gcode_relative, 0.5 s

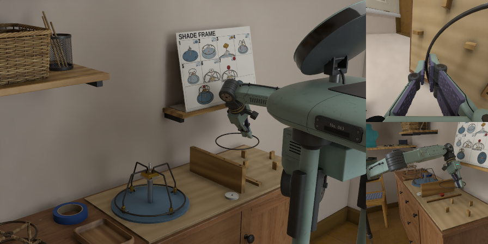R 781 -280 147, 15 -55 -82, -23 79 -57, 6. Camera -608 977 761, 79 -53 -29, -56 -83 1

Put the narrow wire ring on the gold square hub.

G91 G1 X-7.9 Y63.3 Z22.6 A0.5 B0.0 C4.0 S0.1
